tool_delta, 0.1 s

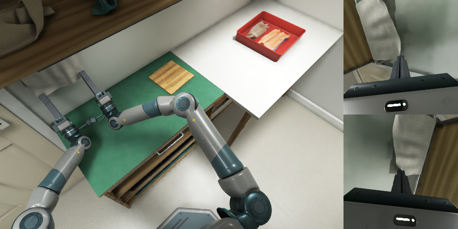R -394 633 599, -56 -57 61, 38 -82 -42, 2. L -548 659 490, -55 -56 61, -38 83 42, 2. Base. Camera 903, 0 85 52, 100 0 0

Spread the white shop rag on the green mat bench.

R498515489505499500499 L500477488495500500501 B500500500
